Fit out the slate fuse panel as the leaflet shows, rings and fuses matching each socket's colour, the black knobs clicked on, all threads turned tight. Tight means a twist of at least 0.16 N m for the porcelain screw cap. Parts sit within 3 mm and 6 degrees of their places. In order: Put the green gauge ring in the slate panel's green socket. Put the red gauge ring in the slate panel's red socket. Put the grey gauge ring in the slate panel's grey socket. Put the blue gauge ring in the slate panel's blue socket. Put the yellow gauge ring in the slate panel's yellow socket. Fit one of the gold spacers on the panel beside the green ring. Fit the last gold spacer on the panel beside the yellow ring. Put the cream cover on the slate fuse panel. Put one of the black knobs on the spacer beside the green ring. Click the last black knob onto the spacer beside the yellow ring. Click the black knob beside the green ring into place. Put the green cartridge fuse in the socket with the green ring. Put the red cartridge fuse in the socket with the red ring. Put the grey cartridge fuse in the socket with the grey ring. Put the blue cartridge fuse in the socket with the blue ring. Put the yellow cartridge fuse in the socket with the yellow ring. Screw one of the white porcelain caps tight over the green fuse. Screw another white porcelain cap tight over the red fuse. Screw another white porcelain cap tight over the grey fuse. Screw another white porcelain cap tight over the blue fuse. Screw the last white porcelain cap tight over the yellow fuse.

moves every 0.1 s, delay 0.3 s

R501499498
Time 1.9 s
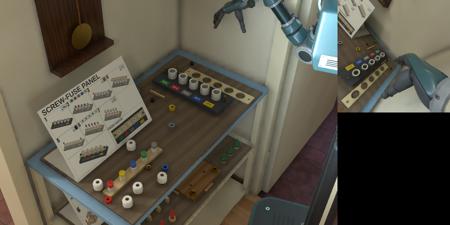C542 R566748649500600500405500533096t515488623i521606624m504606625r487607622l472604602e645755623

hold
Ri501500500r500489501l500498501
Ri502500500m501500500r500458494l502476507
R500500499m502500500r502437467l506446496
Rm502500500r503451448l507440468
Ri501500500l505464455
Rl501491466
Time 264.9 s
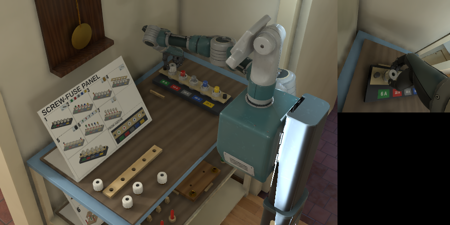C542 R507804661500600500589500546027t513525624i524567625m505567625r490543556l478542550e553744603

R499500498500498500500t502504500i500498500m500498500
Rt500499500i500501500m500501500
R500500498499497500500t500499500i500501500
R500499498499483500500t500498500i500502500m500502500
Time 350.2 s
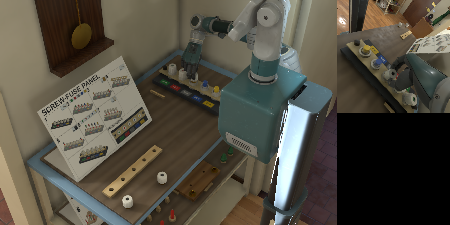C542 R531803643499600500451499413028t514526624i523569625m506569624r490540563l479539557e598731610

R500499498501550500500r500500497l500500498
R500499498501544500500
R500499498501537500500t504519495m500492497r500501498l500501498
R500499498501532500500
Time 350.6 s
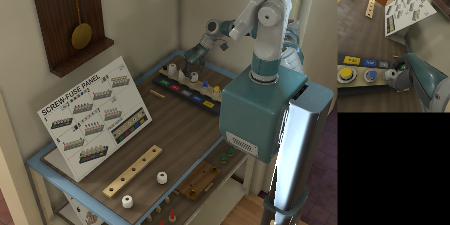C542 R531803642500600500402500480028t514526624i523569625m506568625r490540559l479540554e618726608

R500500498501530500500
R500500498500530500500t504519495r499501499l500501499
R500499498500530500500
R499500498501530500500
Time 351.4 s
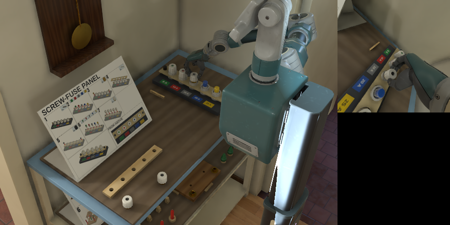C542 R531803642500600500422500563028t515526624i523569625m506568624r490542556l478542551e625722606

R498499499501556500500
R498500500501559500500e457520507
R499499500501560500500
R499499500501561499500
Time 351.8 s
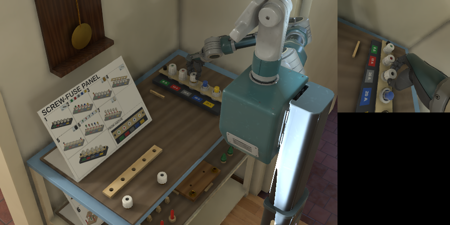C542 R531803642500600500477500597028t516526624i523569625m506568624r490543556l478542551e617729607

R499499500500561499500
R499499500500554499500
R499499500500533499500
R500499500
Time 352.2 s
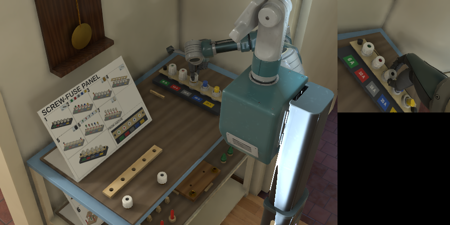C542 R531803642500600499556501583028t515525624i523568625m506568624r490543556l478542551e598737608

hold
hold
hold
hold
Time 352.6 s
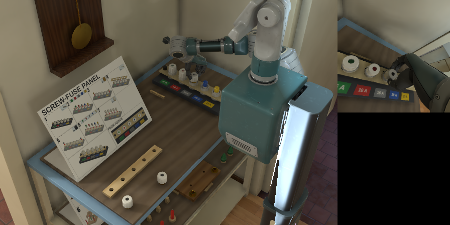C542 R530803642500600499577501563028t515525624i523568625m506568624r490543556l478542551e591740607

hold
R500499500501499500500t502513497i499494499m500496499
R500499500501498500500t500503500i500499500m500499500
Rt500499500i500501500m500501500
R500499500501496500500t500499500i500501500m500501500
R500498499501479500500t500499500i500502500m500502500
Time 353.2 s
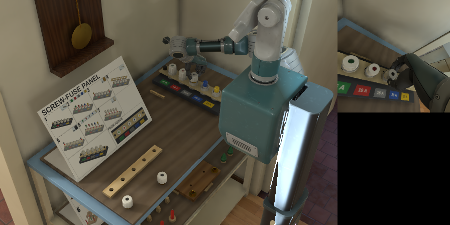C542 R531803642500600499576500564030t515524625i523569625m506568625r490543556l478542551e591740608

R500498498500459500500t500499500i500503500m500503500e533485504
R501497498500447500500t501495500i500505500m500505500r500499502l500499501
R501497498500445500500t500496500r500497503l501497503
R501497498500445500500r500498506l501498505
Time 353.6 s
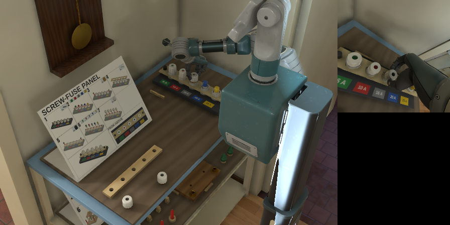C542 R530803642501600500556500583033t515522625i523571625m506570625r490543556l478542551e597738608

R500497498500445501500r500499504l500499503e543476496
R500497498500445501500l500500502
R499497499500446501500r500500502l500500502
R500498499500452501500m500500501
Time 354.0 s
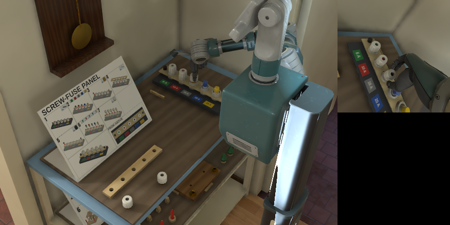C542 R531802642501600500475500597041t515519625i523575625m506574625r490540561l478539555e615729608

R500498499500459501500r500500502e513484498
R500499499500463501500r500500502l501500502
R499498500500466501500r500500502
R500499500500469501500r500500502l500500502
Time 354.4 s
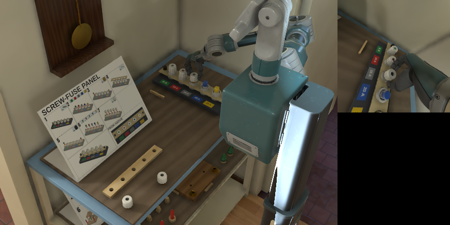C542 R531802641501600500426501567041t515518625i523575625m506575626r490540563l478539557e624722606

R500498500500470501500l500500501
R500499499500470501500
R499499499500467500500
R499499498500465500500e486519502
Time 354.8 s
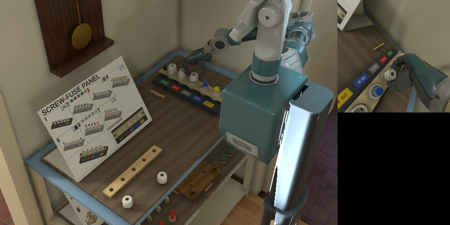C542 R531802642501600501404500529041t515518625i523575625m506574626r490540566l479539559e624720606

R499498498500462501500
R501501498500456501500e472526503
R500500499500449501500
R500502499500445500500
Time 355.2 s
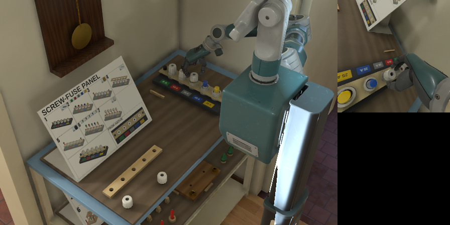C542 R531802642500600500402500483041t515518625i523575625m506574626r490540566l479539560e620726607

R499501499500445500500t500504500i500497500m500496500
R500501499501445499500t500506500i500491500m500494500
R500500498501449499500t500506500i500495500m500494500
R501498499501467499500t500505500i500494500m500494500
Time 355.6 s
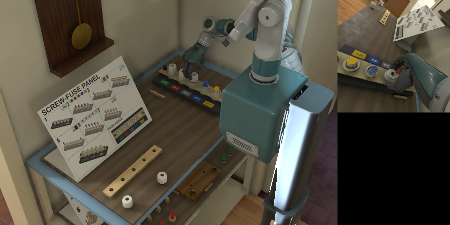C542 R531803643498600499445498417037t515520625i523573625m506572626r490540566l479539560e601734609

R502499499501492498500t500501500i500498500m500499500e485496500
R503499499501523498500t500509498i500495499m500497498r500500499l500500499
R503499499501546499500t501516496i499491498m500493497r500500497l500500497
R502499499500558500500t502521494i499489497m500490496l501500497
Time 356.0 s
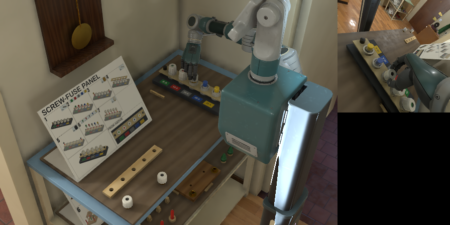C542 R530803642499600499479499402030t515524625i524569626m506568626r490540566l479539560e585734609

R501498498500560500500t504519494r500500497e563490495
R501498498500559500500t505520494i498488497m499488496r500500497l501501497
R501498498500556500500i498488497
R501498498500548500500t505520495r500500497l500500498
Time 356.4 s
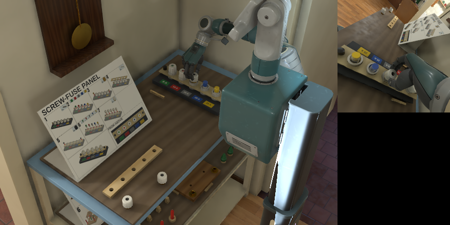C542 R531803643500600500421500439027t513526624i524568626m507568625r490540563l479539557e608733609

R501499498501539500500m500489496l500500498
R501499498501534500500r500501497l500500498
R501499497501533500500
R500499497500532500500
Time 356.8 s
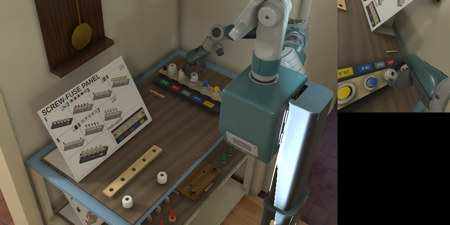C542 R531803642500600500400500501027t514526624i524568626m506567625r490540559l479540554e622726606

R500499497500531500500t504520494r499501499l500501499
R500499497500531500500
R500499497501533500500
R500499497501538500500t504520494r500501499l500501499
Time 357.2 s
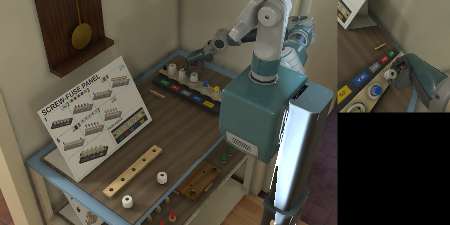C542 R531803642500600500412501547027t514526624i524568626m506567625r490542557l479540552e625724605

R499499497501543500500
R499499497501550500500
R499499497501555500500
R499499498501559500500e459526505
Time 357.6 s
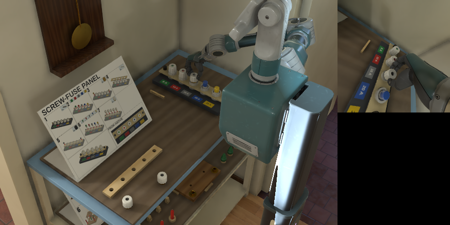C542 R531803642501600500442501581027t515526624i524568626m506567625r490542556l478541551e623727605

R499499498501561500500
R499499498501561500500
R499499498500560500500
R499499498500546499500
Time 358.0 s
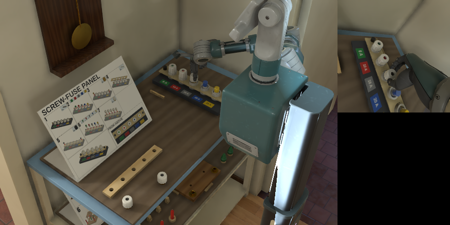C542 R531803642500600500526500596027t516526624i524568626m506566625r490543556l478542551e609737607

R499499498500524499500
hold
hold
R499498499501500500500t502521494m500491497
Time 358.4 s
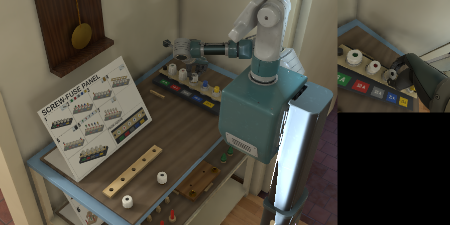C542 R531803642501600499571500571027t516526624i524568626m506566625r490543556l478542551e594745606

hold
hold
hold
R500498499500499501500t501514497i499492498m499494498
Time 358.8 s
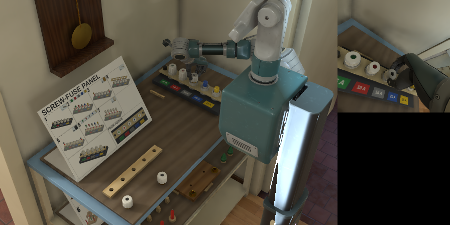C542 R531803642501600500571500571027t516526624i524568626m507567625r490543556l478542551e593745606

R500498499500498501500t500503500i500498500m500498500
Rt500499500i500501500m500501500
R500498499500496500500t500499500i500501500m501501500
R500498499500479500500t500499500i500502500m500502500e518490503
R501498499501460500500t500498500i500502500m500502500
R502498498501448500500t500494499i500506499m500506499r500499502l500499501
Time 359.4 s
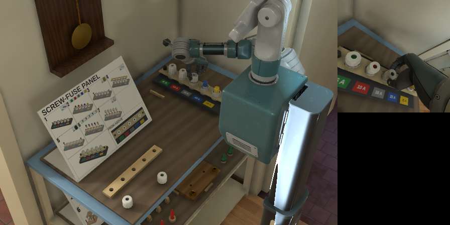C542 R531803642500600499568500573031t515523625i524570626m507568626r490543556l478542551e594744606

R501498497500446500500t500496499i500504499m500506499r500497503l501498505
R500498498500445500500m500504500r500498506l500499504e544473499
R500498499500445500500r500499504l501498504
R501498499500445500500l501499504
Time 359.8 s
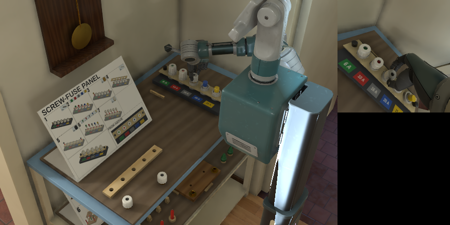C542 R531803642501600500522500598039t515520624i524574625m507573625r490542557l478541551e610737607

R501498499499447500500r500500502l501500504
R501498499499454501500r500500502e518479498
R500498499500462501500r500500502
R500499499500466501500r500500502l500500501
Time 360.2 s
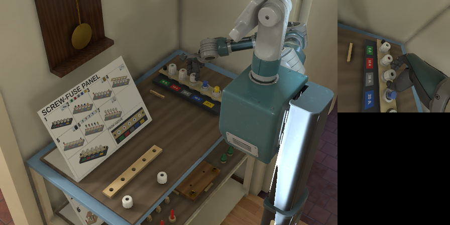C542 R531802642501600501449500586042t515519624i524575625m507575625r490540562l479539557e623727606

R501500499499468501500r500500502
R501499500499469501500
R500499500500470501500
R499500499500468501500
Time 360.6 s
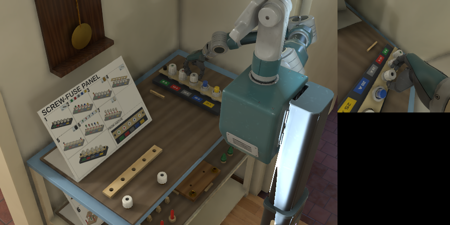C542 R531802642501600501412501547042t515519624i524575625m507575625r490540565l479539560e626723605

R500500498500465500500
R499499498500461501500e480520503
R499499498500457501500
R500501499500452500500
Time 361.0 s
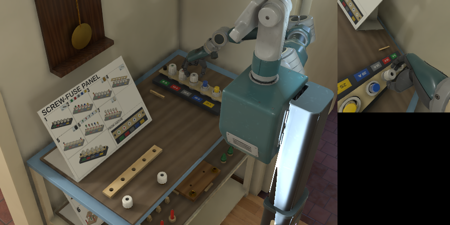C542 R531802642501600500400501500042t515519624i524575625m507575625r490540566l479539560e622725606

R500501500501448500500t500504500i500496500m500495500
R499501499500445500500t500510500i500490500m500489500
R500500498500454500500t500502500i500499500m500499499
R500499498500474499500t500507499i499498500m500497499r500501498l500500498
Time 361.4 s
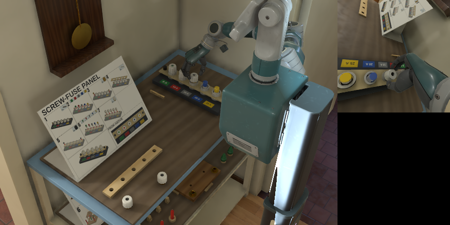C542 R531803642500600500414500448041t515519624i524575625m507575625r490540566l479539560e609733608

R502499499501502499500t500515496i499495498m499496497r500500497
R502500499501531499500t501519495i499492498m499492497r500500497l501500497
R502499498501551499500m500494498r500500497e555492495
R501498497500559499500t502517496i499491498m500492498r500500497l501501498
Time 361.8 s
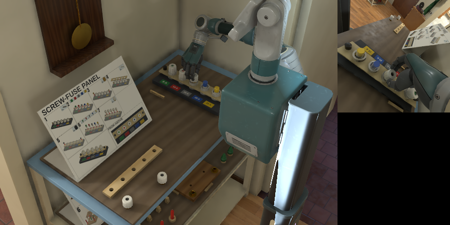C542 R530803643499600500447499415029t515525624i524569625m506568624r490540564l478539558e596735609

R501499497500556500500r500500497l501500498
R500499497500547500500t504516496r500500497l500500498
R500499497501540500500l500500498
R500500498501536500500r500501497l500500498
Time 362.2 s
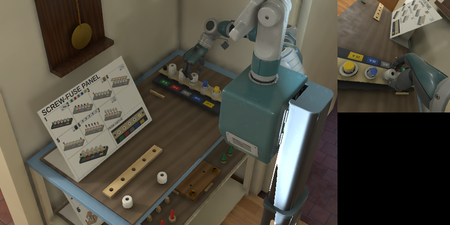C542 R531803642500600500404500471027t513527624i524569625m506569624r490540560l479540555e617731607

R500500497501534501500
R500499497500533501500l500501498
R500499497500532500500
R500500497500533500500t504517495r499501499
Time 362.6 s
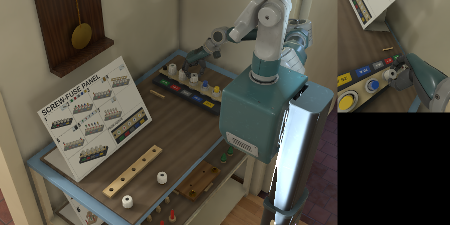C542 R531803642501600500401501517027t515527624i524569625m506568624r490541558l479540553e625726605

R500500497501536500500
R499500497501539500500r500502499l500501499
R499499497501542500500
R499500498501549500500
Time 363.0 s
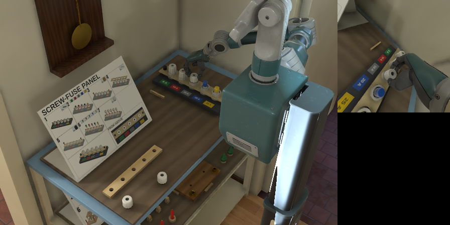C542 R531803642500600500422501563027t515527624i524569625m506568624r490542556l478541551e626726605

R499500498501556500500
R499499498501560500500e457528504
R499499498501561500500
R499499499501561499500
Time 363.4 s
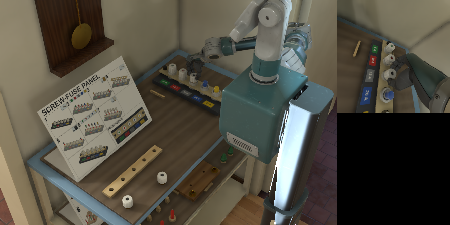C542 R531803642500600500477500597027t516527624i524570625m506568624r490543556l478542551e618735605

R500499498500554499500
R500499498500533499500
hold
R501499499501502500500
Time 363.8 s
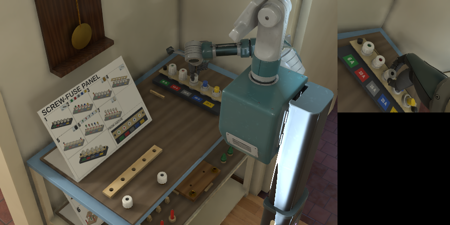C542 R531803641500600499554500584027t516527624i524569625m506568624r490543556l478542551e599745605

hold
Rt500517495i498490498r499500500
hold
hold
